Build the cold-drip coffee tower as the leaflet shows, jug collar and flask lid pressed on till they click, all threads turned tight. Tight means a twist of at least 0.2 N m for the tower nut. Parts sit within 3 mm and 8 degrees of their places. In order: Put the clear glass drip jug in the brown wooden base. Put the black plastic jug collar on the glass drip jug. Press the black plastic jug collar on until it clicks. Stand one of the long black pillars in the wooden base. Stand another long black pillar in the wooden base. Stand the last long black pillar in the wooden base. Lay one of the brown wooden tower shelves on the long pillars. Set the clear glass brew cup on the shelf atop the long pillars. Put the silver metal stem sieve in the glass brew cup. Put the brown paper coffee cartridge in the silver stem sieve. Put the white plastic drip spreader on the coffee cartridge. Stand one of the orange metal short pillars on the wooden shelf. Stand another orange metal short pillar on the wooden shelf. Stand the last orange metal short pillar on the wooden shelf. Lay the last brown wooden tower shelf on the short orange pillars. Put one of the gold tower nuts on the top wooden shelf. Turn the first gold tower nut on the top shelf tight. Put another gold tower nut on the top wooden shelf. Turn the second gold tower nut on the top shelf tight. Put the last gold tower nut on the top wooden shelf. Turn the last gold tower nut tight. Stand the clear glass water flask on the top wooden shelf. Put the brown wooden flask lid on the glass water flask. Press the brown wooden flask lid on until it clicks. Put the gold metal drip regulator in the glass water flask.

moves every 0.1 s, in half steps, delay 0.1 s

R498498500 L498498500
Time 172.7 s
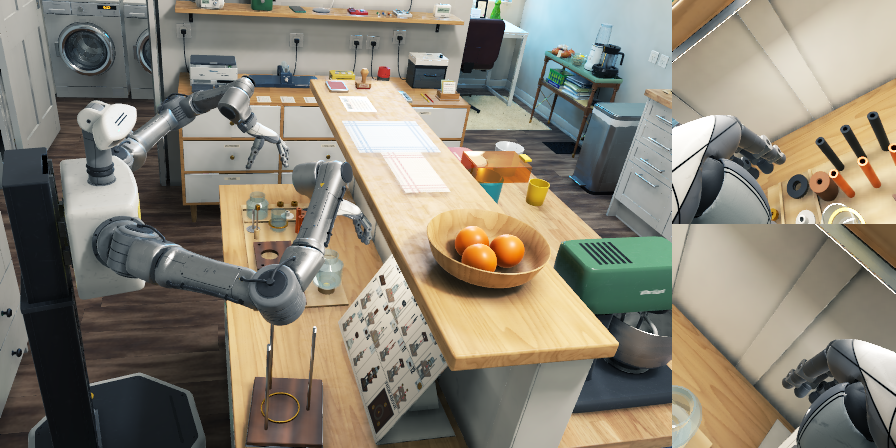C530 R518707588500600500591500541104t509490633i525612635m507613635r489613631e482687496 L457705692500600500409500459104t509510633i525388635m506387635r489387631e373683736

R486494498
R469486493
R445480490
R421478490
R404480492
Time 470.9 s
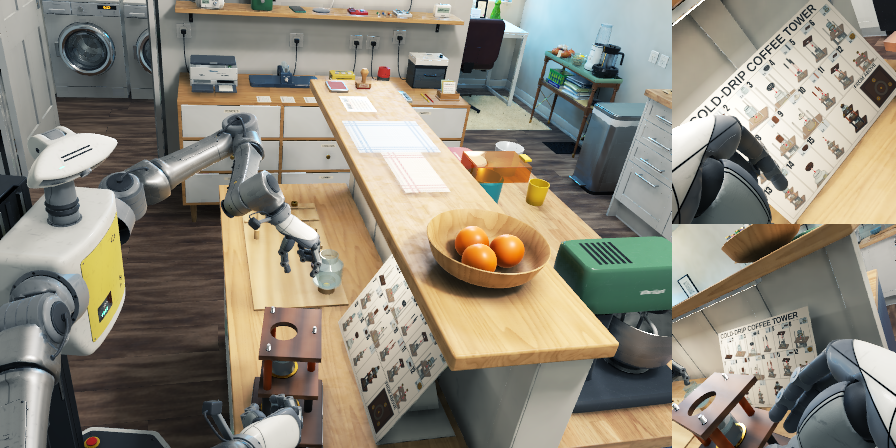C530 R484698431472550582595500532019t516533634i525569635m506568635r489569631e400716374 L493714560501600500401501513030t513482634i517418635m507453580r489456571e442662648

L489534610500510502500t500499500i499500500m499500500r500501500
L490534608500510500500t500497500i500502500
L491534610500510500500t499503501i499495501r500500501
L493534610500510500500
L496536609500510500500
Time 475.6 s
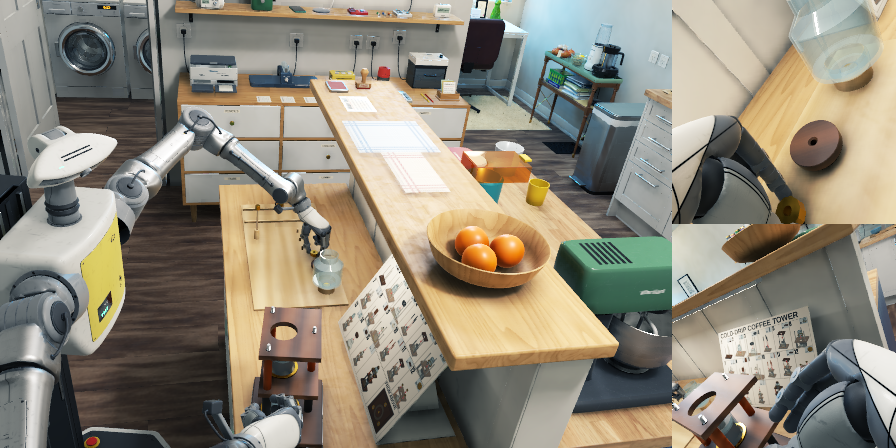C530 R484698431472550582595500532019t516533634i525569635m506568635r489569631e400716374 L501764658500600500409500541011t515469634i516431636m507453580r489456571e402671672

L498476500t501485496m500500496r500500497
L499450496t501484496i501514496m500500497r500500497
L495428479t501485496i502514496m500500497r500500497
L492420458t501485496m500500497r500500497
L488420435t501486496m500500497r500499497
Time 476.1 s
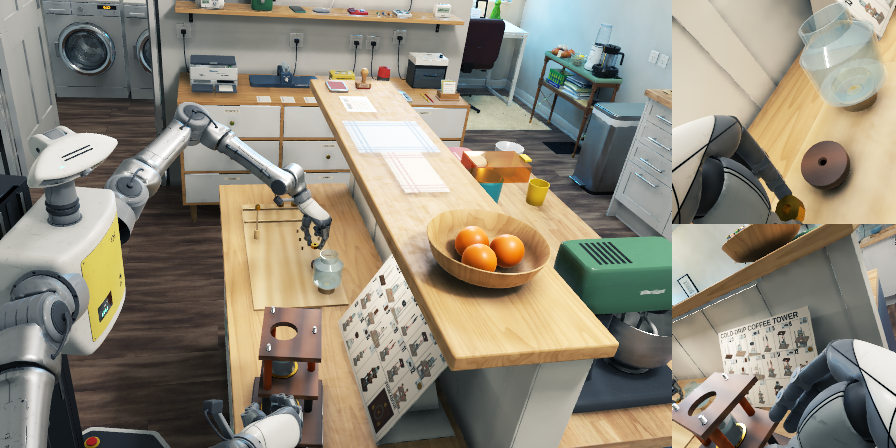C530 R484698431472550582595500532019t516533634i525569635m506568635r489569631e400716374 L501754655500600500409500541009t516467634i516431635m507453575r489456566e399667672

L486424419500500502500t501486496m500500497r500499497
L486430407t501486496m500500497r500499497
L486438405t501486496m500500497r500499497
L485442401498498500500t501486496m500500497
L485444401t501486496m500499498r500499499
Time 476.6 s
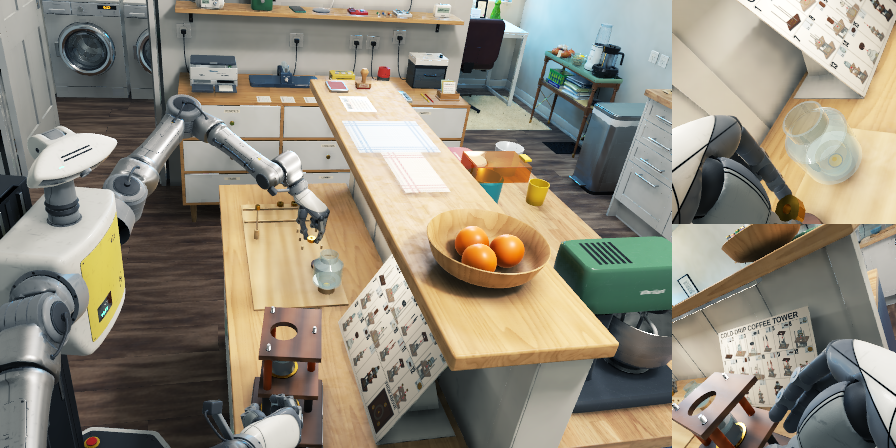C530 R484698431472550582595500532019t516533634i525569635m506568635r489569631e400716374 L498735633500600501409500541009t516467634i516431635m507453570r489455561e394662672

L483448398t501486496m500499498r500499499e521490493
L483450398t501486496m500499499
L483452396t501486496
L483454398498498502500t501486496
L483456396t501486496
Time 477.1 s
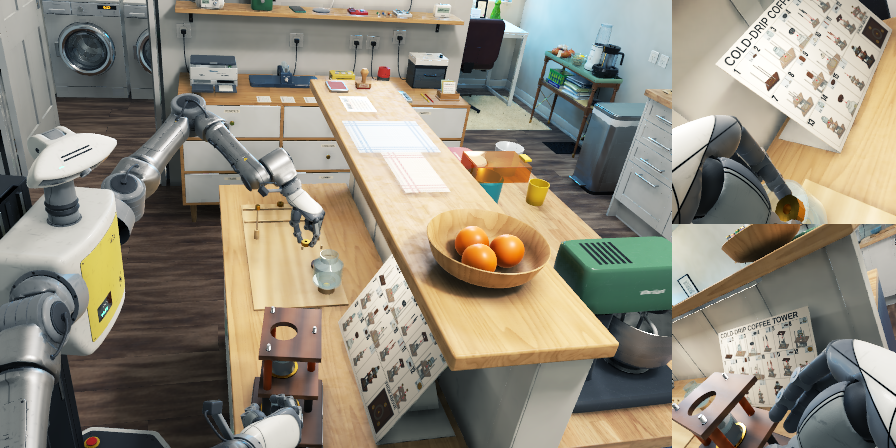C530 R484698431472550582595500532019t516533634i525569635m506568635r489569631e400716374 L494722606500600500408500540009t516467634i516431635m507452568r489454560e399660671

L484456394t501486496
L484458394500500500500t500486496e571492470
L484458394500498500500t500486496e576488465
L484460394t500486496e581488458
L482460394t500486496e582486452
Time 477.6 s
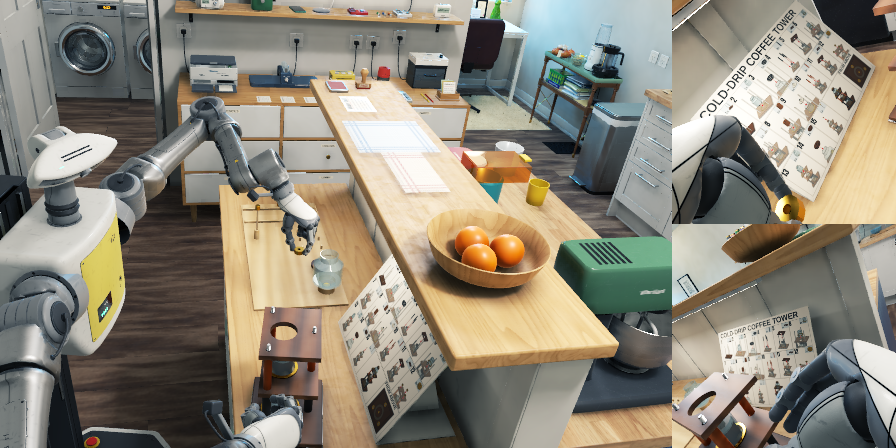C530 R484698431472550582595500532019t516533634i525569635m506568635r489569631e400716374 L490711578500600500407500538009t516467634i516431635m507452568r489454560e416658664

L482462394t500486496e586484440
L482464394500498500500t500486496e585480432
L482466394t500486496e582478424
L482466394t500486496e577474417
L484468392t500486496e572470410
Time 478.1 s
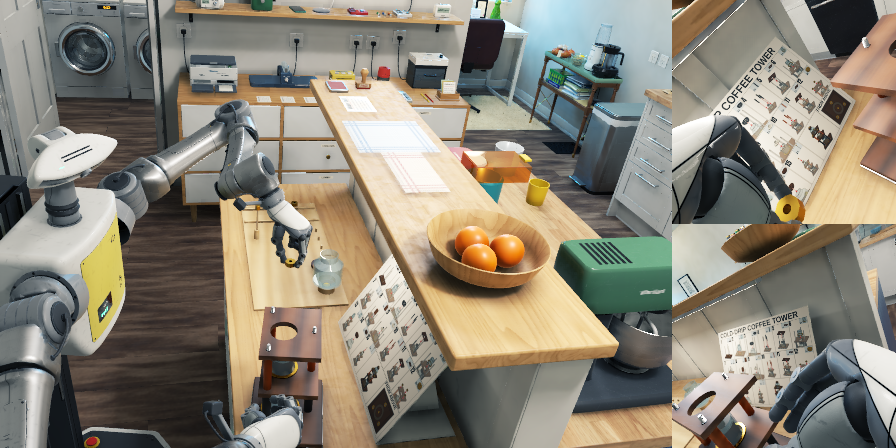C530 R484698431472550582595500532019t516533634i525569635m506568635r489569631e400716374 L486702549500600500407500537009t516467634i516431635m507452568r489454560e438653648

L484470392t500486496e567472403
L482474394t500486496i502515495
L482474394498498500500t500486496
L481480396t500486496
L482488402t500486496
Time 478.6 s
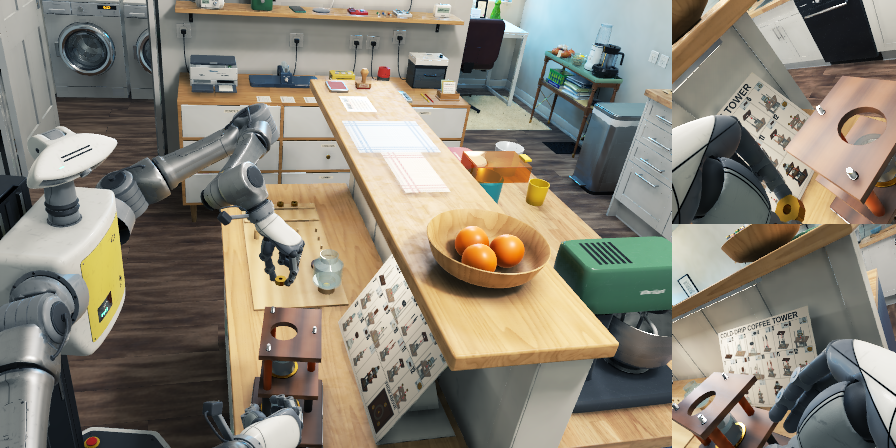C530 R484698431472550582595500532019t516533634i525569635m506568635r489569631e400716374 L482695520499600500407499536009t516467634i516432635m507452568r489454560e455646623

L486502429t500486496
L490510458t500486496
L494508485t500486496
Lt500486496
Lt500486496
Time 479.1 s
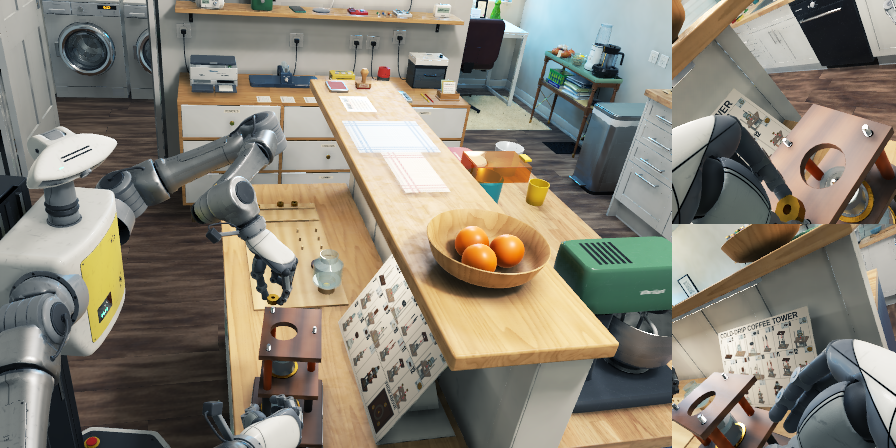C530 R484698431472550582595500532019t516533634i525569635m506568635r489569631e400716374 L480696506499600500407499536009t516467634i516432635m507452568r489454560e461644606

Lt500486496
Lt500486496
Lt500486496
L499500504t500486496
L499500506t500486496
Lt500486496
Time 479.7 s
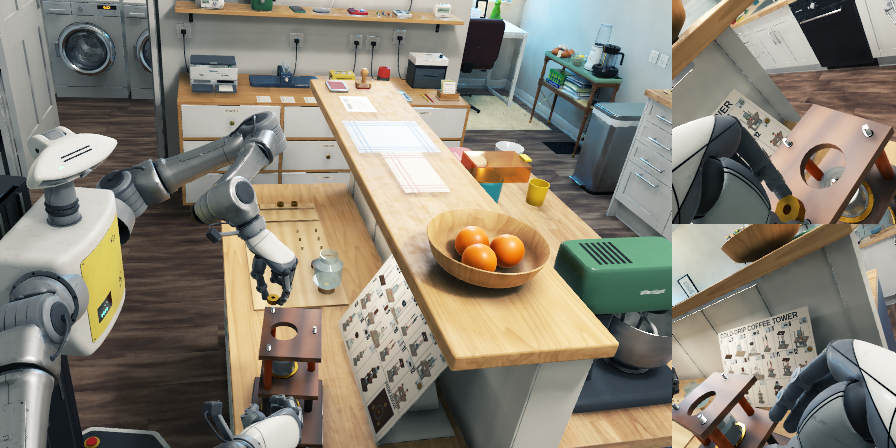C530 R484698431472550582595500532019t516533634i525569635m506568635r489569631e400716374 L480696506499600500407500536009t516467634i516432635m507452568r489454560e461644606

Lt500486496
Lt500486496
Lt500486496
L498500502502500500500t500486496
L496506501504500501500t500486496e501496492
L496510501t500486496e501498492
L498510502t500486496
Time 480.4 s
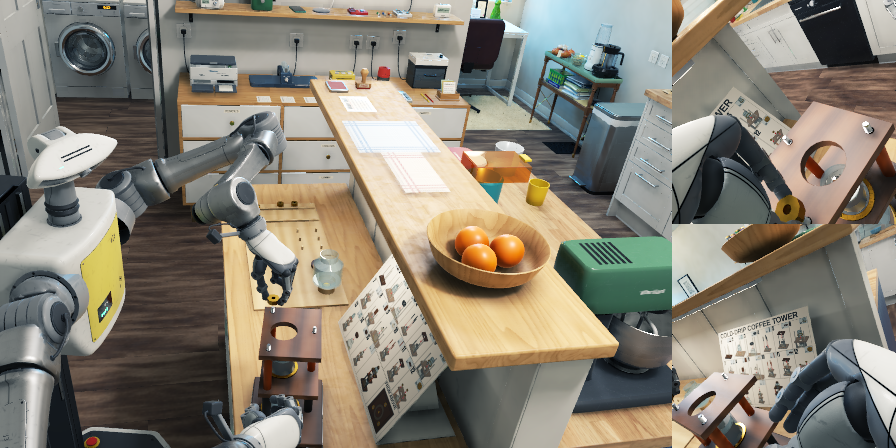C530 R484698431472550582595500532019t516533634i525569635m506568635r489569631e400716374 L480697506499600501407499536009t516467634i516432635m507452568r489454560e461644606

L498508502t499486496
L498510502t499486496
L498508502t499486496
Lt499486496
Lt499486496
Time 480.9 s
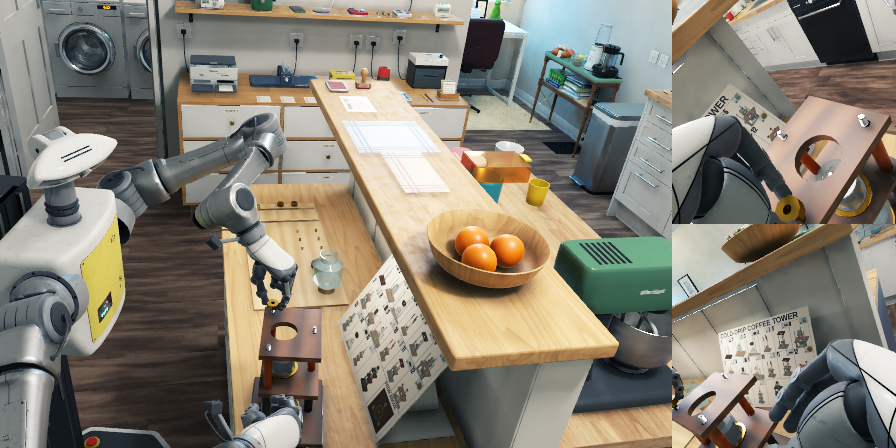C530 R484698431472550582595500532019t516533634i525569635m506568635r489569631e400716374 L480700506499600501407499536009t516467634i516432635m507452568r489454560e462645605

Lt499486496
L497498504t499486496
L497500504t500481494i503518494
L498502502t500480494i503520494
L498504502t500480493
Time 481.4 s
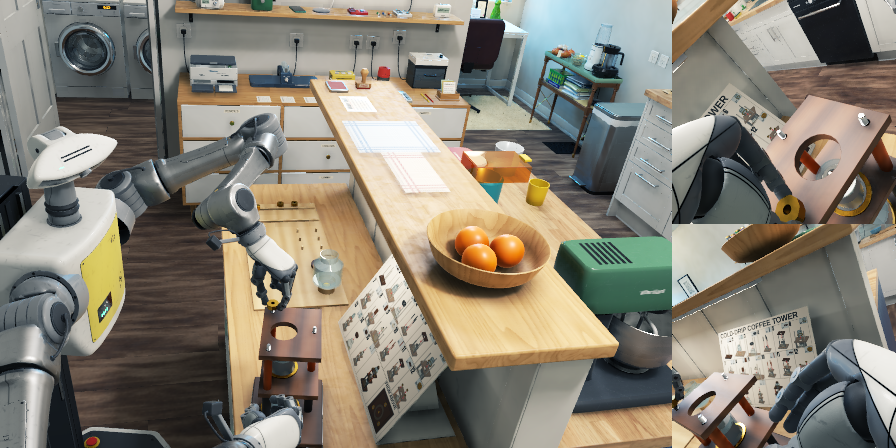C530 R484698431472550582595500532019t516533634i525569635m506568635r489569631e400716374 L480700506499600501407499536009t516467634i516432635m507452568r489454560e462645605

L498506502t500480493
L498504502500502500500t500480493i504520493
L498500502500504500500t500480494
L498500502500506500500t500480494
Lt500480494
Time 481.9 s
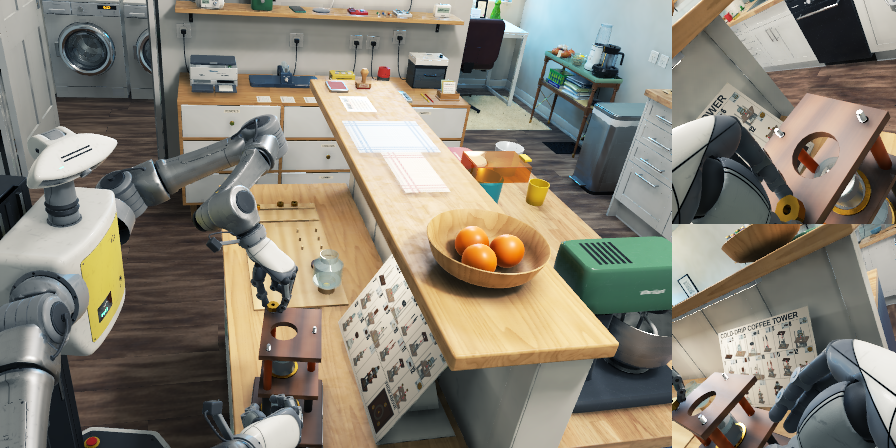C530 R484698431472550582595500532019t516533634i525569635m506568635r489569631e400716374 L480701506499600501407499537009t516467634i518432636m507452568r489454560e462646605

L496500501500520500500t500479493i502519493
L496500501500550500500t500479493
L496500501500578502500t500479493
L495500503500598502500t500480493
L497500504498608502500t500480493
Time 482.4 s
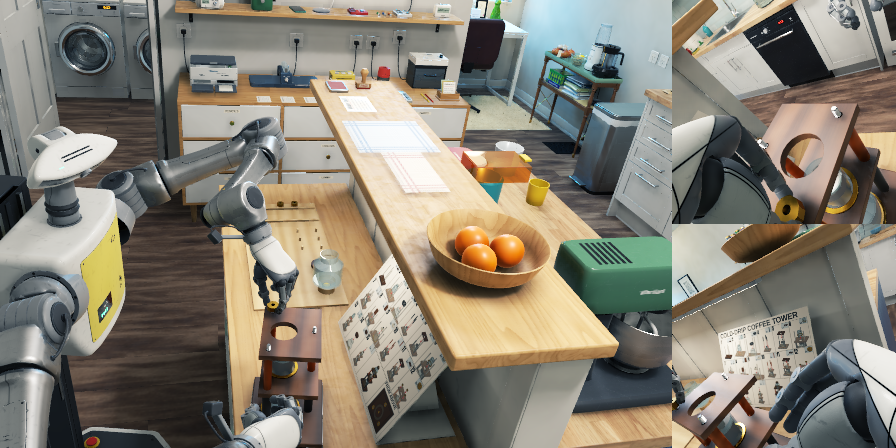C530 R484698431472550582595500532019t516533634i525569635m506568635r489569631e400716374 L480701506500600503425498566009t516467634i517432635m507452568r489454560e462651612

L498500502498612502500t500481494i503520493
L498500502498612502500t500481494
L498498502498612502500t500481494
L500498502500612502500t500480493
L498498502500614502500t500480493
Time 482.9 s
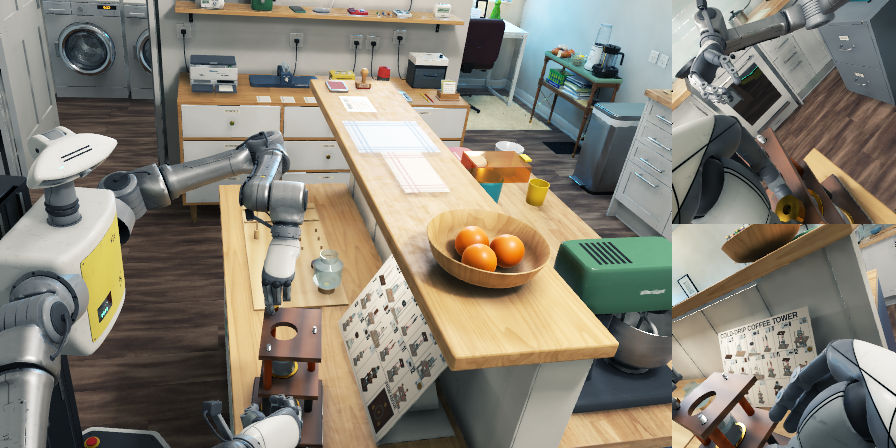C530 R484698431472550582595500532019t516533634i525569635m506568635r489569631e400716374 L480701506502600501515498599009t516467634i517432635m507452568r489454560e464662614

L498498502502614502500t500480493e531534402
L498498502502614500500t500480493
L498498502502612500500t500480494
L498498502504612501500t500481494e508482384
L498498502504590499500t500480494e497456413
